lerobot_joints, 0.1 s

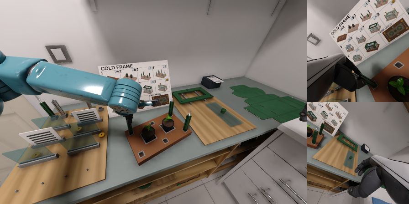R joints 130 95 -84 121 91 -85 23, 425 -427 1051, 0 0 -100, 100 6 0, 46, tips 15 16 124, 24 77 125, 6 77 125. L joints 123 30 -106 122 71 -100 127, 493 150 940, 3 2 -100, -79 -61 -4, 6, tips 16 -31 124, 17 -59 126, 6 -45 63. Torso joints 204. Base. Head 6 37. Camera 200 9 1271, 79 8 -61, 10 -99 0
{"right_j1.pos": 129.6, "right_j2.pos": 95.2, "right_j3.pos": -84.0, "right_j4.pos": 120.8, "right_j5.pos": 90.6, "right_j6.pos": -84.9, "right_j7.pos": 22.5, "right_grip.pos": 48, "right_thumb_x.pos": 15.0, "right_thumb_y.pos": 16.4, "right_thumb_z.pos": 124.3, "right_index_x.pos": 23.8, "right_index_y.pos": 77.3, "right_index_z.pos": 125.4, "right_middle_x.pos": 6.5, "right_middle_y.pos": 77.5, "right_middle_z.pos": 125.3, "left_j1.pos": 123.3, "left_j2.pos": 29.6, "left_j3.pos": -105.6, "left_j4.pos": 122.1, "left_j5.pos": 71.4, "left_j6.pos": -100.2, "left_j7.pos": 126.8, "left_grip.pos": 6, "left_thumb_x.pos": 16.0, "left_thumb_y.pos": -30.9, "left_thumb_z.pos": 124.2, "left_index_x.pos": 16.8, "left_index_y.pos": -59.3, "left_index_z.pos": 126.0, "left_middle_x.pos": 6.4, "left_middle_y.pos": -44.7, "left_middle_z.pos": 62.7, "t1.pos": 204.1, "forward.pos": 0.0, "left.pos": 0.0, "turn_left.pos": 0.0, "pan.pos": 5.8, "tilt.pos": 37.3}

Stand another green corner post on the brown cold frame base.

{"right_j1.pos": 129.6, "right_j2.pos": 95.2, "right_j3.pos": -84.0, "right_j4.pos": 120.8, "right_j5.pos": 90.6, "right_j6.pos": -84.9, "right_j7.pos": 22.5, "right_grip.pos": 48, "right_thumb_x.pos": 15.2, "right_thumb_y.pos": 16.3, "right_thumb_z.pos": 124.3, "right_index_x.pos": 23.7, "right_index_y.pos": 76.7, "right_index_z.pos": 125.3, "right_middle_x.pos": 6.5, "right_middle_y.pos": 77.7, "right_middle_z.pos": 125.3, "left_j1.pos": 125.2, "left_j2.pos": 30.0, "left_j3.pos": -103.6, "left_j4.pos": 121.5, "left_j5.pos": 73.8, "left_j6.pos": -101.4, "left_j7.pos": 125.0, "left_grip.pos": 6, "left_thumb_x.pos": 16.0, "left_thumb_y.pos": -31.9, "left_thumb_z.pos": 124.2, "left_index_x.pos": 16.8, "left_index_y.pos": -58.3, "left_index_z.pos": 126.0, "left_middle_x.pos": 6.3, "left_middle_y.pos": -44.8, "left_middle_z.pos": 62.6, "t1.pos": 204.2, "forward.pos": -0.1, "left.pos": 0.0, "turn_left.pos": 0.0, "pan.pos": 5.9, "tilt.pos": 37.3}
